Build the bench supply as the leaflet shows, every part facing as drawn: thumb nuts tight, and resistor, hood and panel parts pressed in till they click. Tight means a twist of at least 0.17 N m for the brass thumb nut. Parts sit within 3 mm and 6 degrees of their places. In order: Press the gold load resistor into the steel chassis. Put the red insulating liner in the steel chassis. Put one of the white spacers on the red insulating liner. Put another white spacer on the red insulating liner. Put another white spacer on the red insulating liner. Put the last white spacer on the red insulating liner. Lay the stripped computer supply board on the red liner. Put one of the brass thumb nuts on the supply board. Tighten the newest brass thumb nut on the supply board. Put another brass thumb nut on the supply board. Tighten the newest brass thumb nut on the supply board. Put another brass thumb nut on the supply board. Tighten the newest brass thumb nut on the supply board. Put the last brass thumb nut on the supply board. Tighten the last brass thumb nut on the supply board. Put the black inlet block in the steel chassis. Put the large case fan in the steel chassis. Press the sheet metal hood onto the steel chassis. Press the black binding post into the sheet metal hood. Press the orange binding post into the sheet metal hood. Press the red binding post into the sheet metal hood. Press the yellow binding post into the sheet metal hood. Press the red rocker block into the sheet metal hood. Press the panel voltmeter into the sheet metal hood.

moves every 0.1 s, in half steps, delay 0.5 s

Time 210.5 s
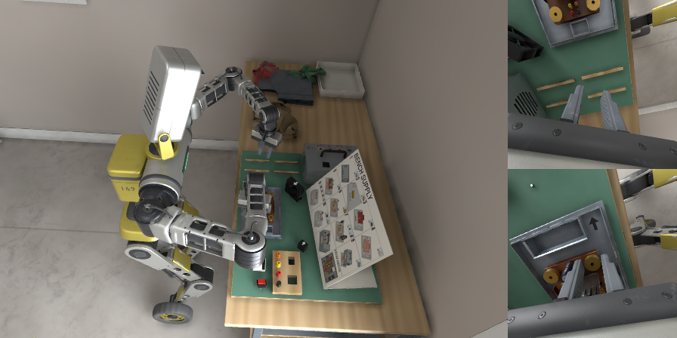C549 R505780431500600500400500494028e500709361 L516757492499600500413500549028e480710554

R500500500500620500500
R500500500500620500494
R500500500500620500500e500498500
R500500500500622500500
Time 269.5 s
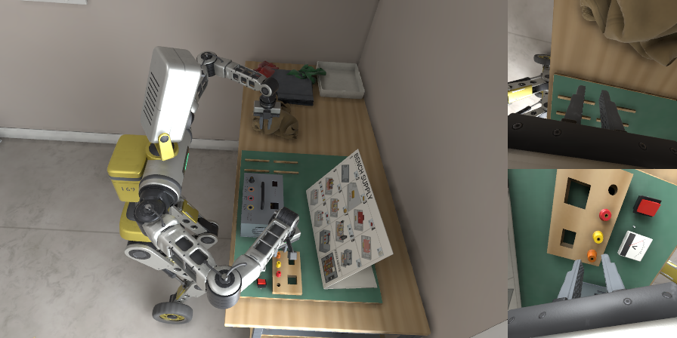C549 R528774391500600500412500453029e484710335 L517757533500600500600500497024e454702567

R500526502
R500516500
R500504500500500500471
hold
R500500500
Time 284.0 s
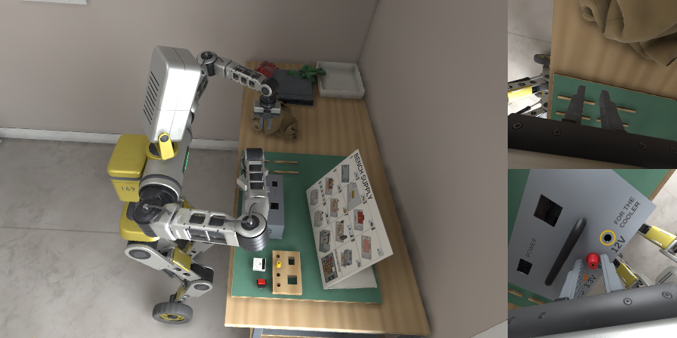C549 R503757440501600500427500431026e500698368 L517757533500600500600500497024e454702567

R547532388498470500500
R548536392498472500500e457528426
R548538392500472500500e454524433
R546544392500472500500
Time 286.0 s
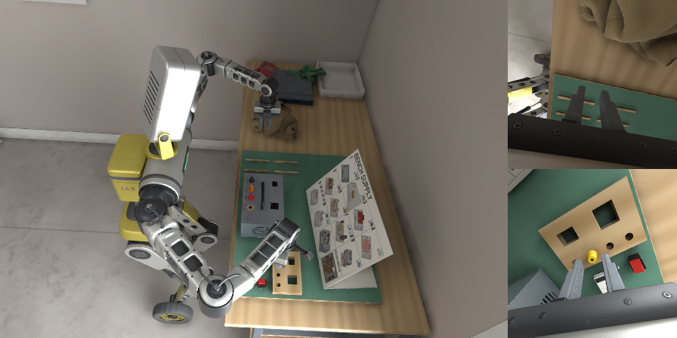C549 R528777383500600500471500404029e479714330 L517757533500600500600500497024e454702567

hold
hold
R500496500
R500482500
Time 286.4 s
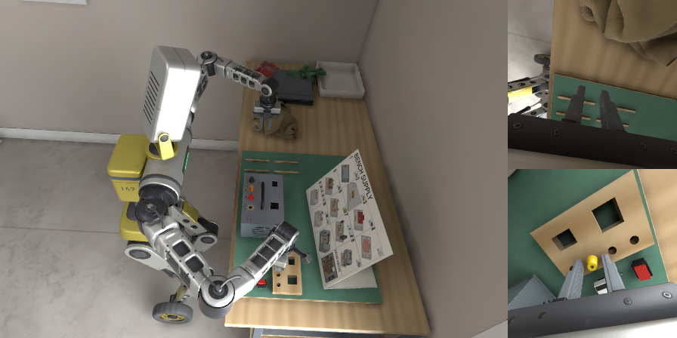C549 R528781383500600500471500404029e479715330 L517757533500600500600500497024e454702567

R500460502
R495430510500498500500e498466500
R486406525500496500500
R471408554500492500500
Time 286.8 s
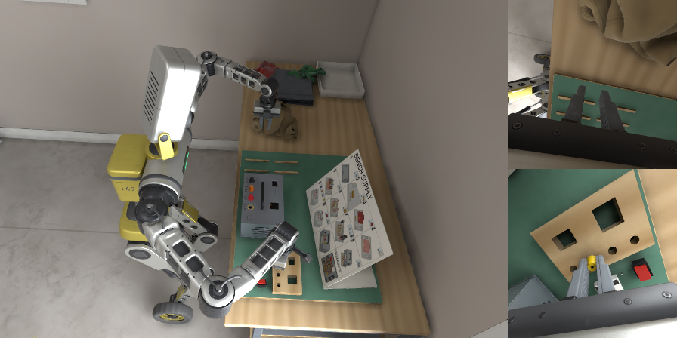C549 R528781383500600500471500404013e479715330 L517757533500600500600500497024e454702567

R456424580500488500500
R449448598498484500500
R444468607500482502500
R441478611500482502500e548476565
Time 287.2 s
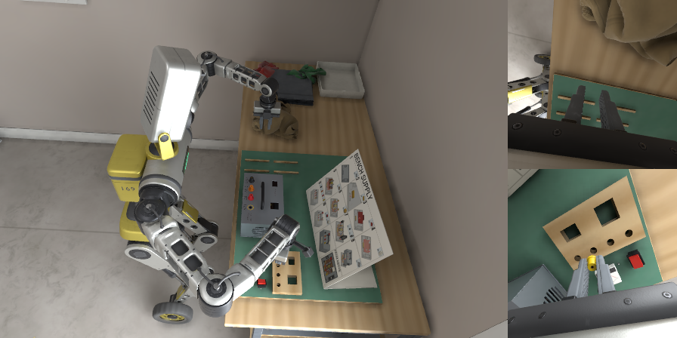C549 R527767385500600500473500404013e479709330 L517757533500600500600500497024e454702567

R442482609502482500500e545474573
R444494601502484500500
R452508586502486500500
R471522558
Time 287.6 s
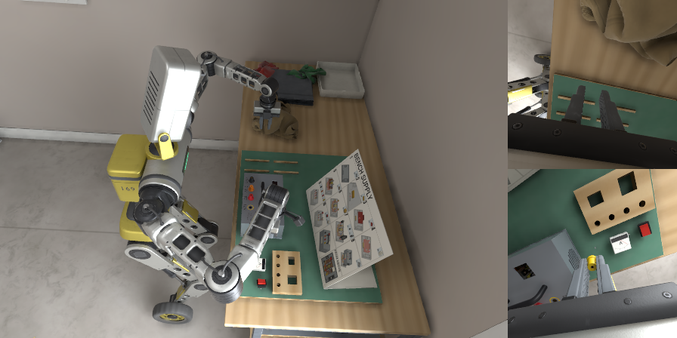C549 R516754405501600500483500401013e487703339 L517757533500600500600500497024e454702567

R485528529500496500500
R495520510
hold
hold
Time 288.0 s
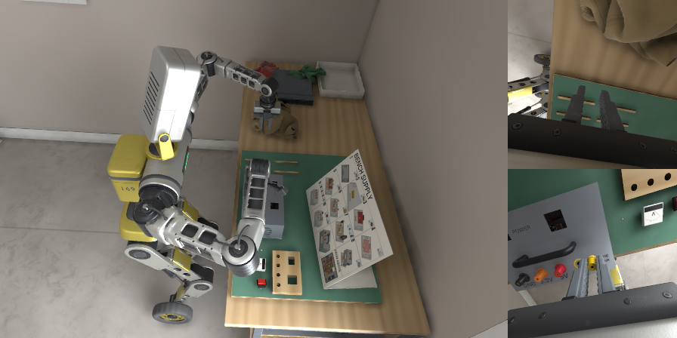C549 R504753426501600500495500400013e496700355 L517757533500600500600500497024e454702567

hold
hold
hold
R500504500
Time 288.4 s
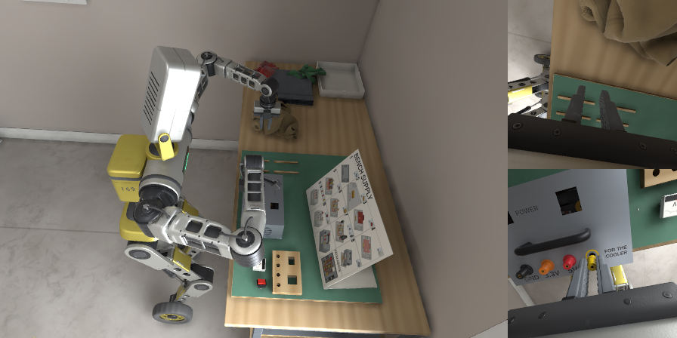C549 R502757430501600500497500400013e498701358 L517757533500600500600500497024e454702567

R500506500
R500508500
R500508500
R500510500
R500510500
R500510500
R500510500
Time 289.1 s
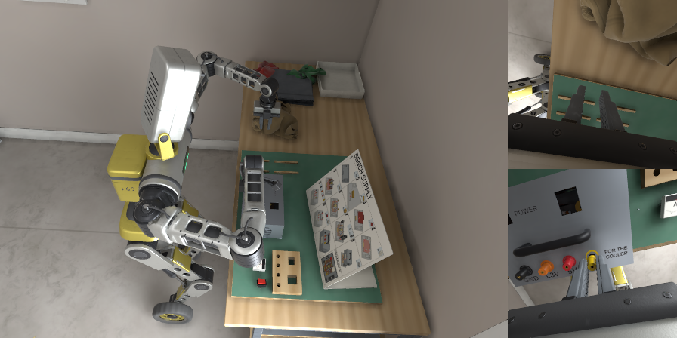C549 R502758430501600500497500400013e498702358 L517757533500600500600500497024e454702567

R500510500
R500510500
R500510500
R500516500
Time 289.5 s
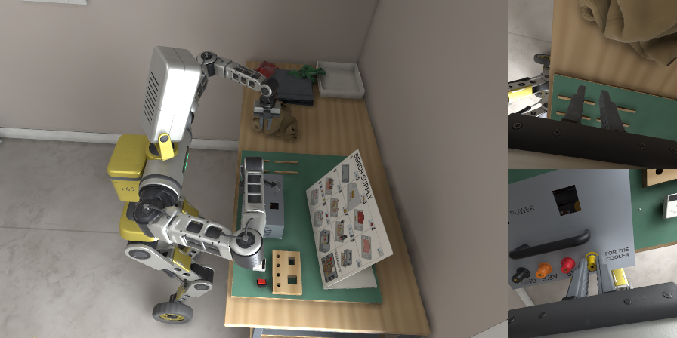C549 R502760430501600500497500400013e498703358 L517757533500600500600500497024e454702567

R500520500
R500522500
hold
hold
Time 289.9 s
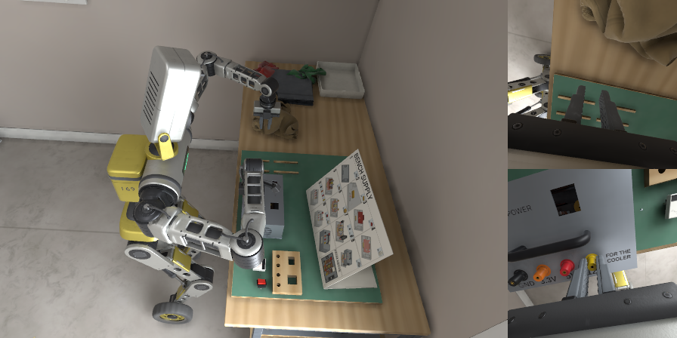C549 R502761430501600500497500400013e498704358 L517757533500600500600500497024e454702567

R500512500
R500502500500500502513
R500500500
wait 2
R500496500
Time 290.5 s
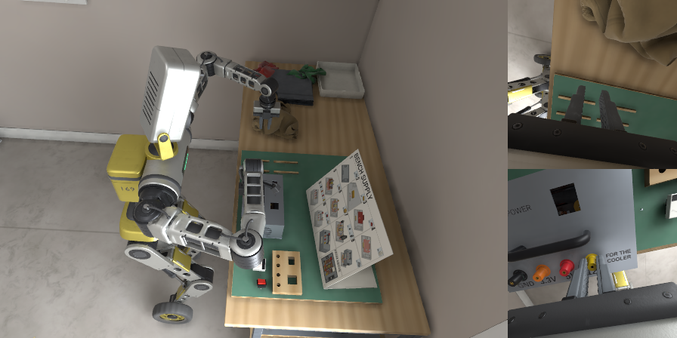C549 R502761430501600500497500400013e498704358 L517757533500600500600500497024e454702567

R500482500
R502462498
R502430498
R501408490500506500503e487448493
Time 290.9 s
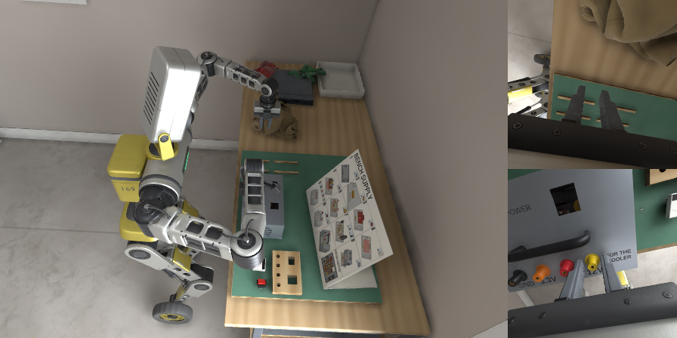C549 R502761430500600500497500400026e498704358 L517757533500600500600500497024e454702567

R506424456500528500500
R513462421500552500500
R518506397500566500500
R518532389500572500505
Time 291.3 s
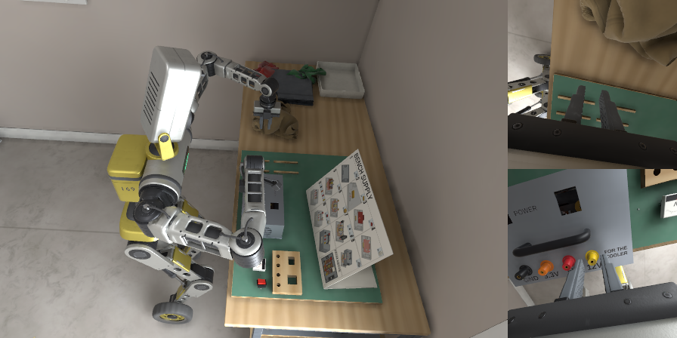C549 R502753430500600500497500400026e497700358 L517757533500600500600500497024e454702567

R519544387500574500500
R519544387500574500500
R519544387500572500500e426526431
R519544387500572500505e425522441
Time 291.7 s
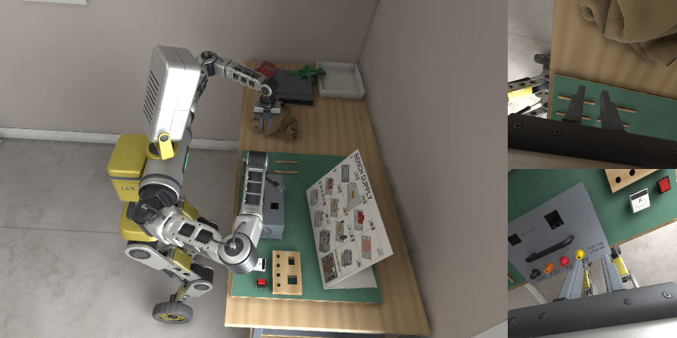C549 R505744415500600500465500406029e490696345 L517757533500600500600500497024e454702567

R518546389498572500500
R516556395498568502500
R514574419500552500500
R509588449500532500500
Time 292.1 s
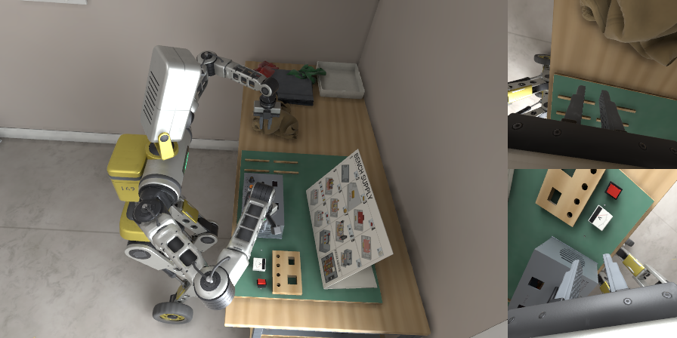C549 R509753391500600501421501439034e475703327 L517757533500600500600500497024e454702567

R504576476498514500500
R503550494
R500524502500500498500
hold
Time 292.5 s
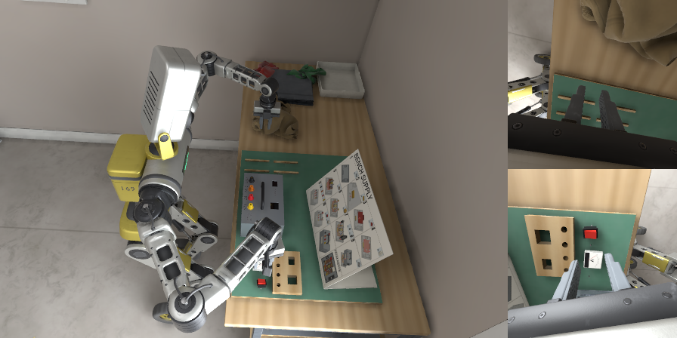C549 R513766369500600501401500483039e461709318 L517757533500600500600500497024e454702567

hold
hold
R502500500494502499500
R502502502484502499500
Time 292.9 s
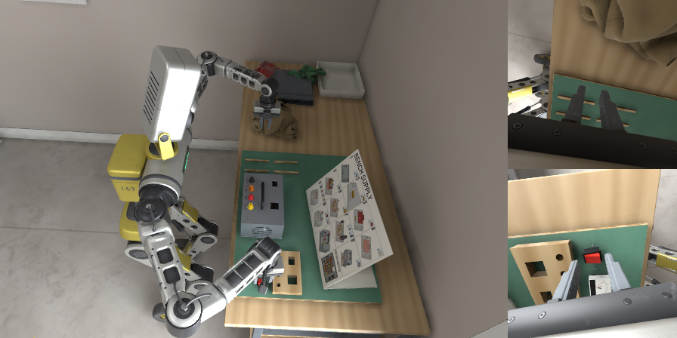C549 R513777366500600500401500489039e461713318 L517757533500600500600500497024e454702567

R499506506472504497500
R499508508464504497500e550490527
R500512504466504497500
R500516500474504498500
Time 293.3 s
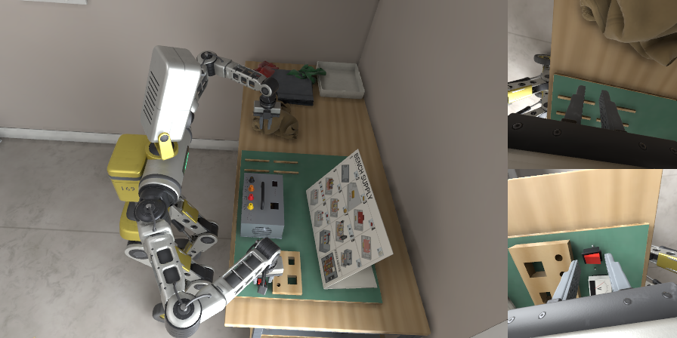C549 R513778366501600499400500490039e461713318 L517757533500600500600500497024e454702567

R498520496486502501500
R501520494
R500512496
R500504500500500500461
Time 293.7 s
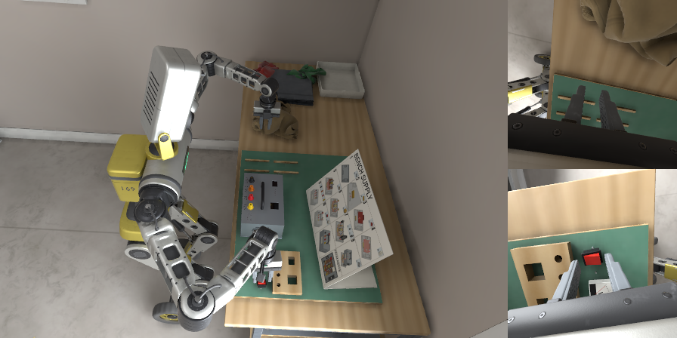C549 R513779367503597476400501493039e470711323 L517758533500600500600500497024e454702567

hold
R500500500
hold
R500498500
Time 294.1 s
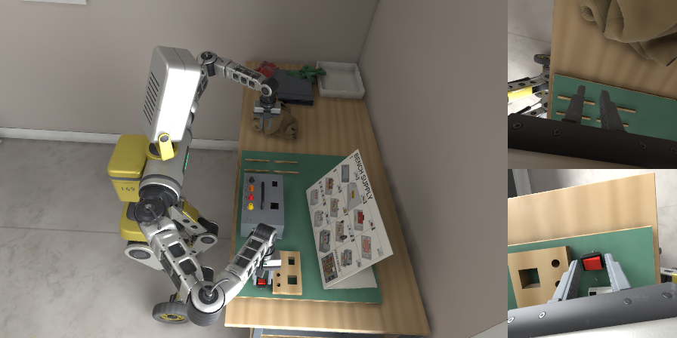C549 R513783367502595470400500494039e473713325 L517757533500600500600500497024e454702567

R500484500
R502462504500498498500
R504432520502490500500
R506412543504482500500
R513418574506468503500
R519436600508454503500
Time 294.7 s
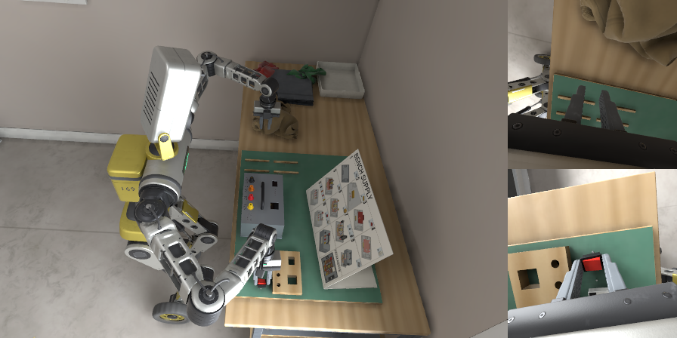C549 R513783367502595470400500494032e473712325 L517757533500600500600500497024e454702567

R521454618510446505500e561468560
R521466624512442505500
R518470626511442507500
R518472628511442507500
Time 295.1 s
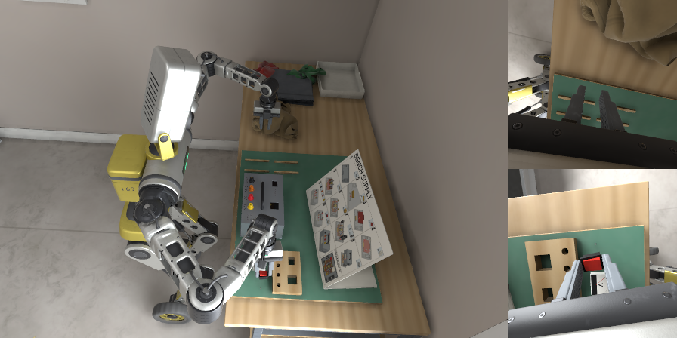C549 R514767373506596472401501484032e476706328 L517757533500600500600500497024e454702567

R518472626509442509500
R518472626509442509500
R518472626509442509500
R516474626507442511500
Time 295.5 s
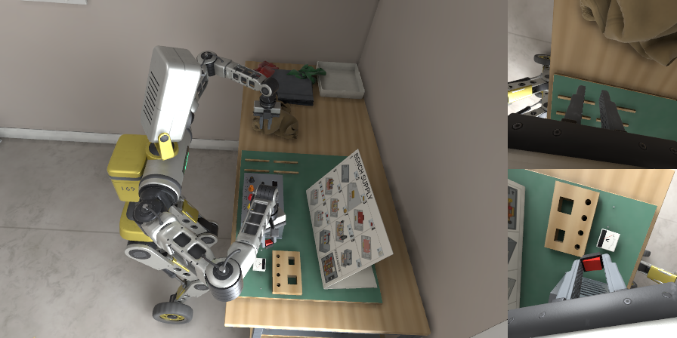C549 R518758399511598483416500446032e489701343 L517757533500600500600500497024e454702567

R517478624505442511500
R515490618505444511500
R511516593503456508500
R510540565502468504500
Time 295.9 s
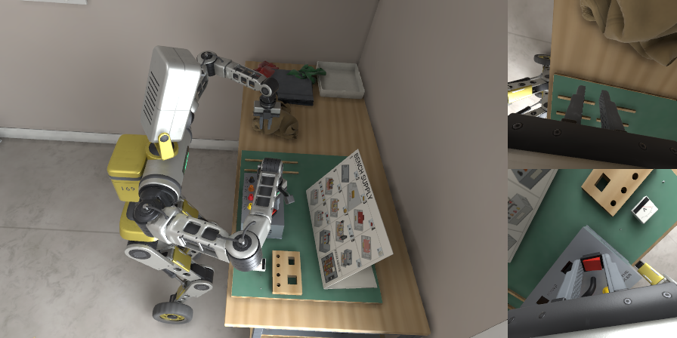C549 R522751426509599494447499415032e499700363 L517757533500600500600500497024e454702567

R507548535500482502500
R505540513
R502524500
hold
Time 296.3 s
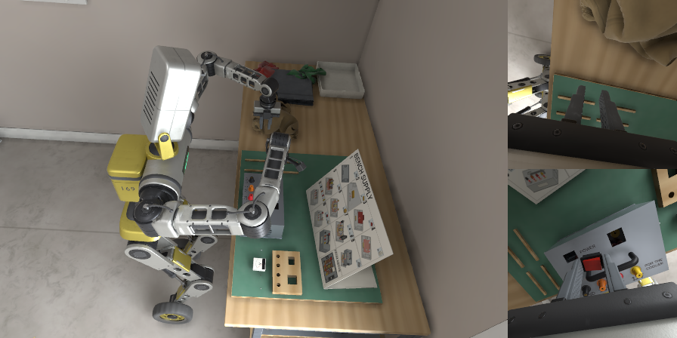C549 R525748452501600500486500401032e503701386 L517757533500600500600500497024e454702567

hold
R500500500
hold
R502502500500498500500
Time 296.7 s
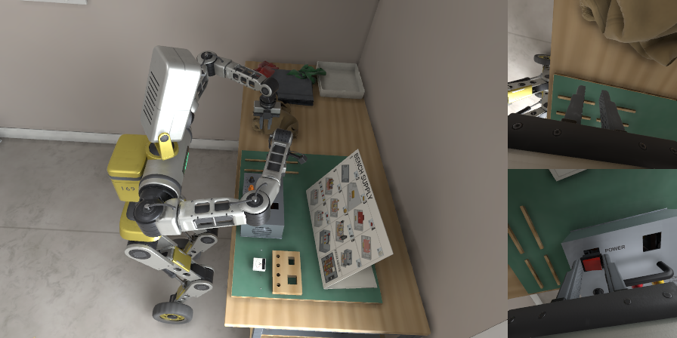C549 R526757459500600499497499400032e503705391 L517757533500600500600500497024e454702567

R502506500
R502508500
R500508500
R500510500
R500510500
R500510500
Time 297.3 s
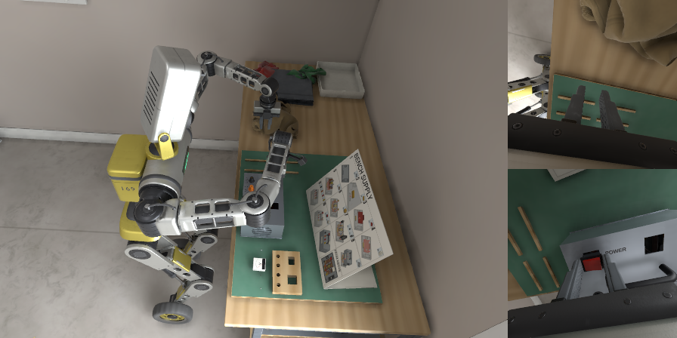C549 R526758459500600500498500400032e504706391 L517757533500600500600500497024e454702567

R500510500
R500510500
R502510500
R502510500
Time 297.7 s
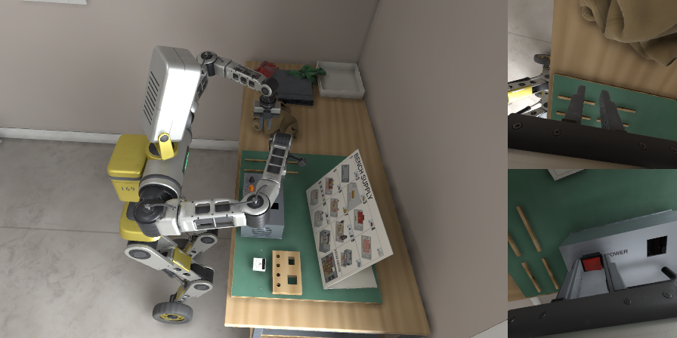C549 R526760459500600500498500400032e504707391 L517757533500600500600500497024e454702567

R502510500
R502512500
R500516500
R500520500
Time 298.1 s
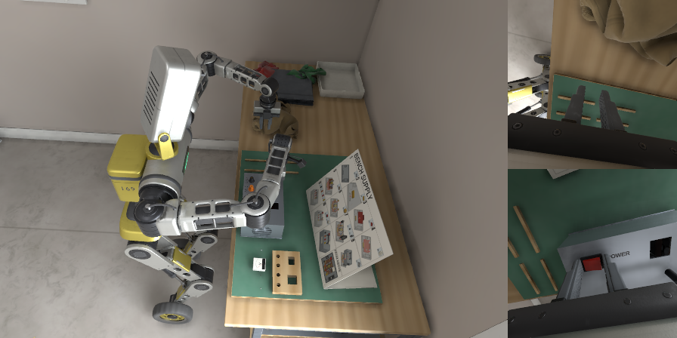C549 R526762459500600500498500400032e504708391 L517757533500600500600500497024e454702567

R502524500
R502524500
hold
hold
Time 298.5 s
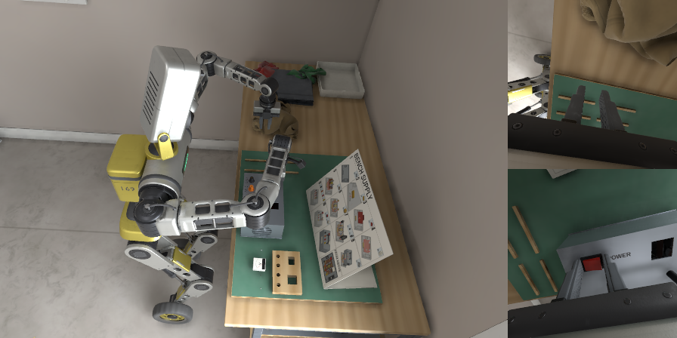C549 R526762459500600500498500400032e504708391 L517757533500600500600500497024e454702567

R502512500
R502502500500498500513
R502500500
hold
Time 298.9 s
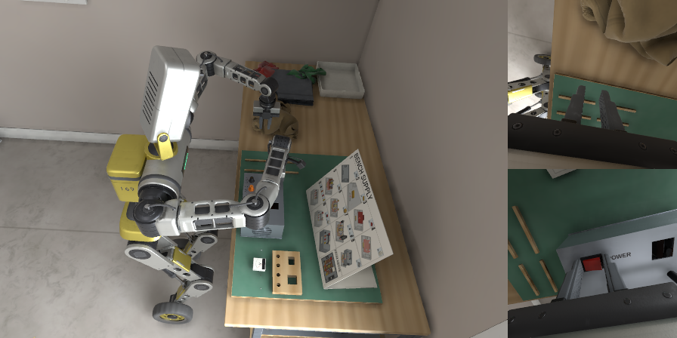C549 R526762459500600500498500400032e504708391 L517757533500600500600500497024e454702567

R498498500
R498496500
R500484498
R500468496
R496442482
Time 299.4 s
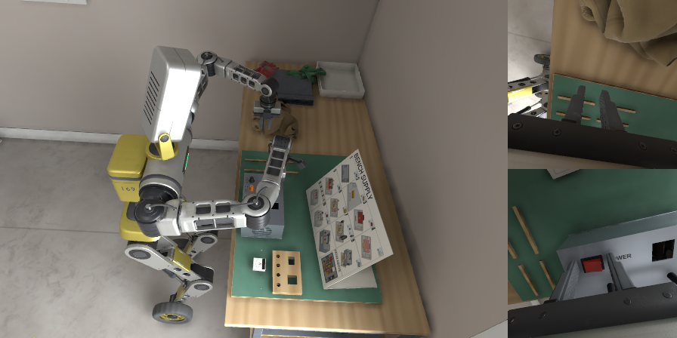C549 R526763459501600500498500400045e504708390 L517757533500600500600500497024e454702567

R492426461500502500503
R487440428
R481466400500502502503e487480398
R479492386500502502500e480492388
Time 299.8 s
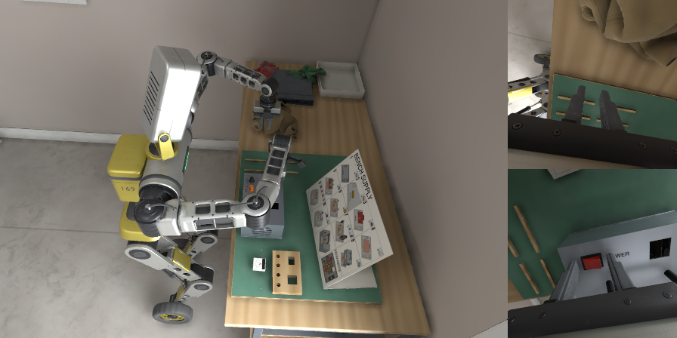C549 R526759458500600500498500400045e504706390 L517757533500600500600500497024e454702567

R475508383500502502503
R475516383500502500500
R477516383500504500500
R477516383
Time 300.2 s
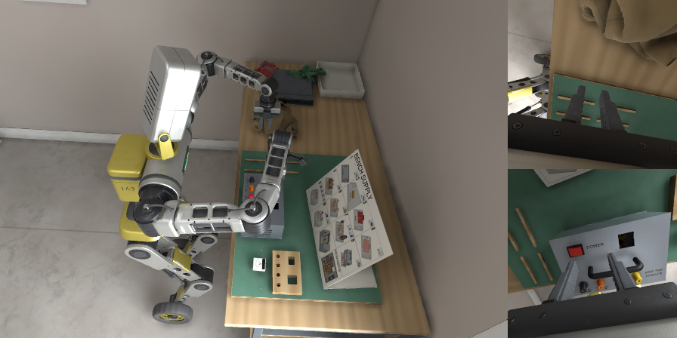C549 R524747444501600500497500400050e502700376 L517757533500600500600500497024e454702567

R477518383498502502505
R477520383498502502500
R476528387
R479550402500502502500e426522431
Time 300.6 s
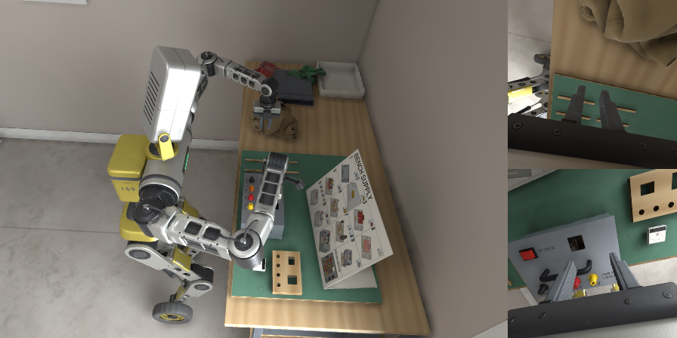C549 R519749419501600501495501400053e495702351 L517757533500600500600500497024e454702567

R483576420
R491592449
R494594475
R499572494
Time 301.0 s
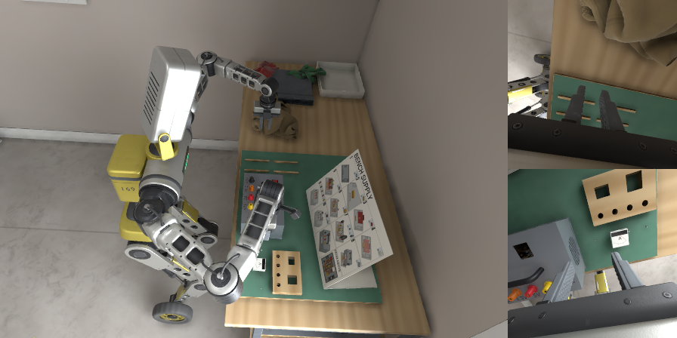C549 R514753394500600500494501400058e480707331 L517757533500600500600500497024e454702567

R500546500
R500522500
hold
hold
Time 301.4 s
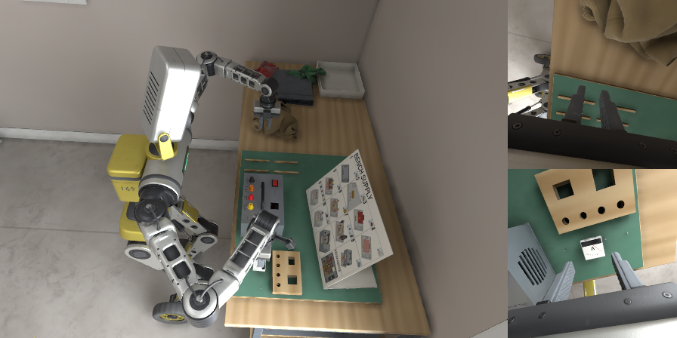C549 R511772382499600501493501400058e470714323 L517757533500600500600500497024e454702567

hold
R500510504
R499522506
R500528504500498500500
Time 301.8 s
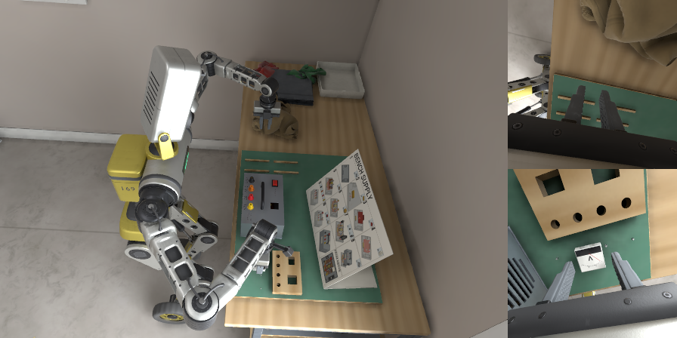C549 R511778382500600500493500400058e470716323 L517757533500600500600500497024e454702567

R500524502
R500514500
R500504500500500500460
R500500498500500500460
R500500500500500500460
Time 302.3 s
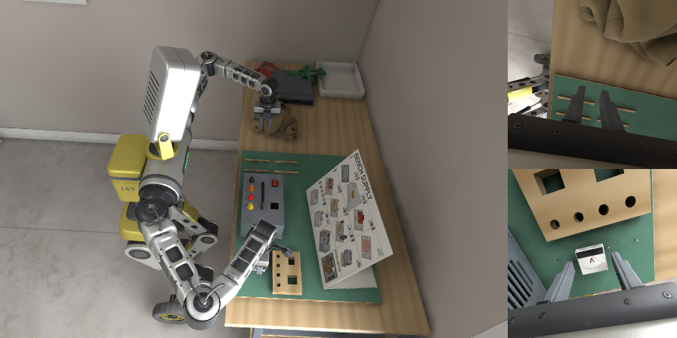C549 R511781383500600500493500400058e471718324 L517757533500600500600500497024e454702567

R500500500500500500490
R500496500500502500490
R500482500500502500490
R502464504500506498500
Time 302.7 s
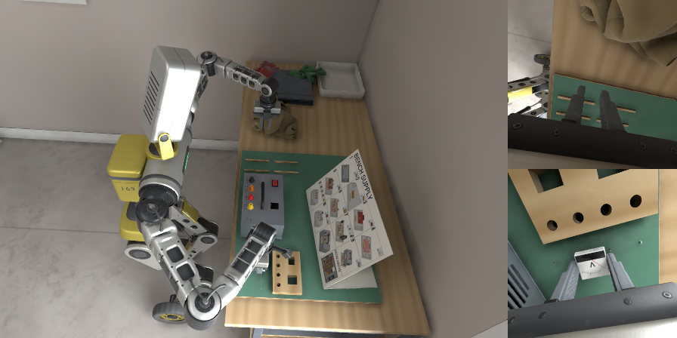C549 R511783383500600500494500400043e471718324 L517757533500600500600500497024e454702567

R505438514500524500500
R506418525500542500500e521466512
R509424533500558500500e528468521
R511442537500568500500e534476527
R512462539500572502500e535480529
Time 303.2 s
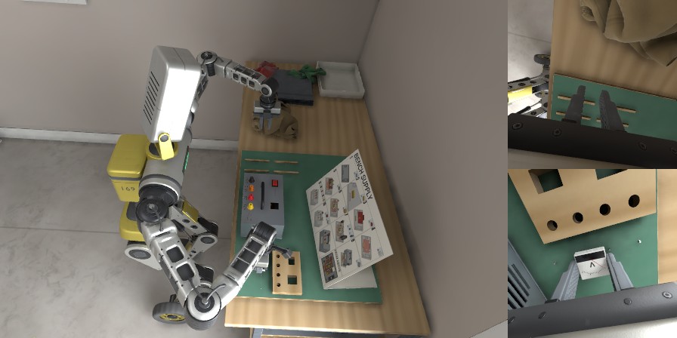C549 R511781383500600500493500400043e471717324 L517757533500600500600500497024e454702567

R512470541500572500500
R510476541500574500500
R510478541500574500500
R512478539500572500500
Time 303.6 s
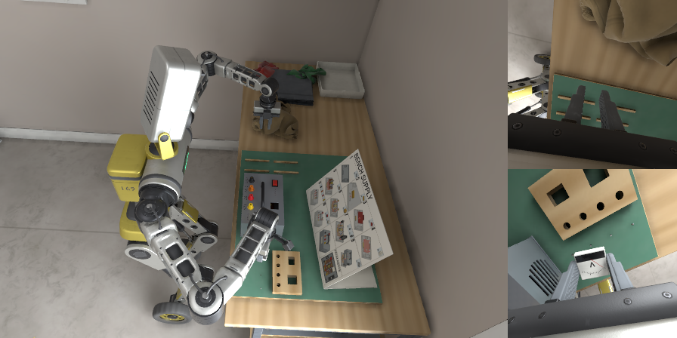C549 R513765389500600500459500409043e476711328 L517757533500600500600500497024e454702567

R512478539502572500500
R512480541502572498500
R512480541500574498500
R510478541500574500500e523478534
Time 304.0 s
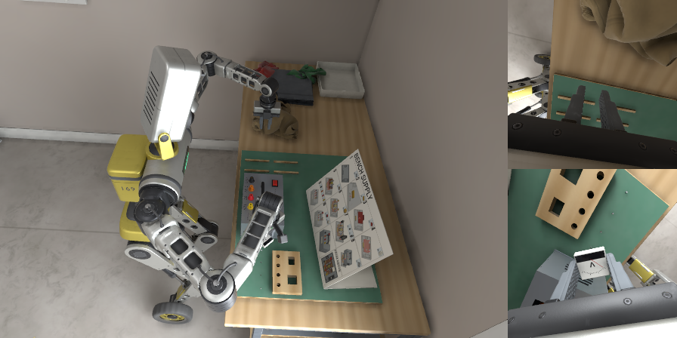C549 R515759398500600500418500443043e483708334 L517757533500600500600500497024e454702567

R510478539500572500500e523476538
R512478539500572500500e519478534
R510480539500574500500
R510480541500574500500
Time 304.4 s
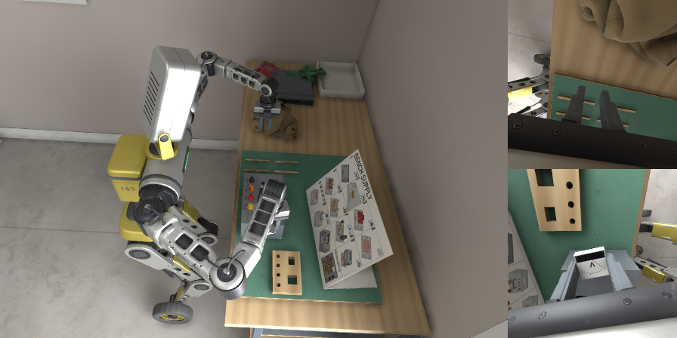C549 R518755406500600500400500493043e489705341 L517757533500600500600500497024e454702567

R510480541500572500500
R512482539502572498500
R512484539500572498500
R510494539500572500500
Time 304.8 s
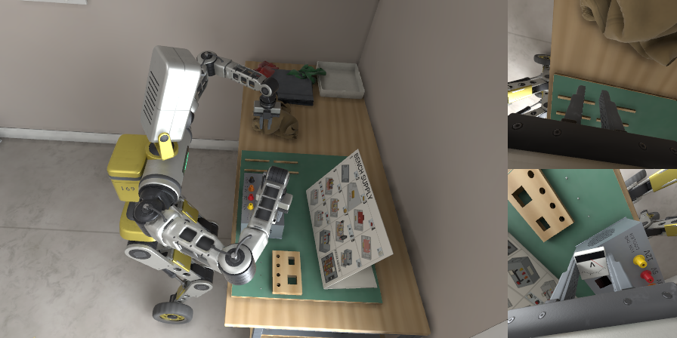C549 R520750415500600500411500546043e493701349 L517757533500600500600500497024e454702567

R510508539500570500500
R511532533502560500500
R508550525500548500500
R505552514500528500500
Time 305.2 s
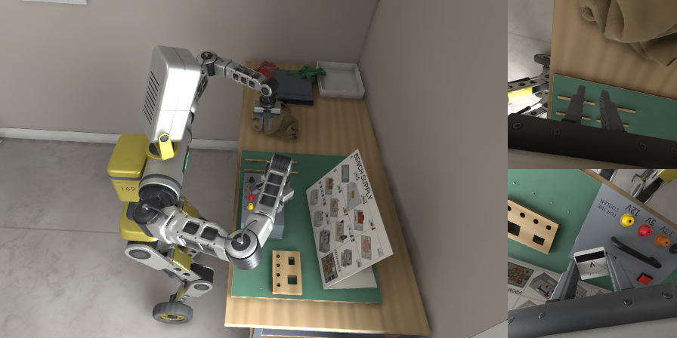C549 R522746424500600500448500586043e497697358 L517757533500600500600500497024e454702567

R501542506500512498500
R500524502
hold
hold
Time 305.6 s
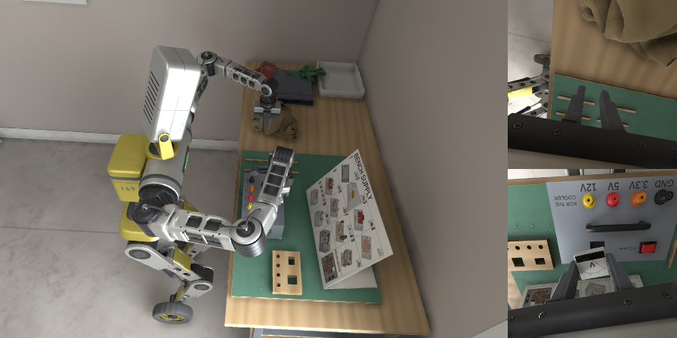C549 R525750431500600500493500600043e499698364 L517757533500600500600500497024e454702567

hold
hold
R498502500
R498506500
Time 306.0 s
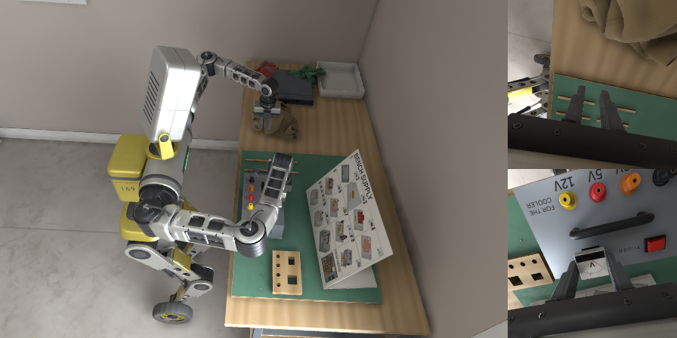C549 R525757433501600500503500600043e500701365 L517757533500600500600500497024e454702567

R498510500
R500512498
R500512498
R500510500
R500512500
R500512500
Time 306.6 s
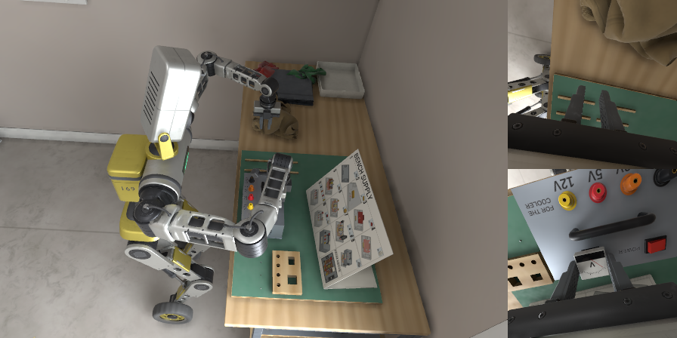C549 R525758433501600500503500600043e500701365 L517757533500600500600500497024e454702567

R500510500
R500510500
R500512500
R500516500e500500500
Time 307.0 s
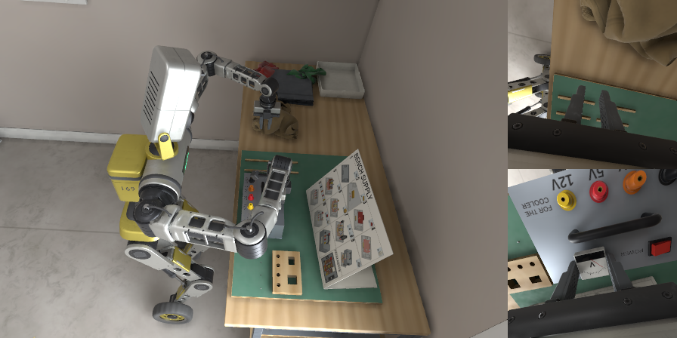C549 R525760433501600500503500600043e500703365 L517757533500600500600500497024e454702567

R500520500
R500522500
hold
hold
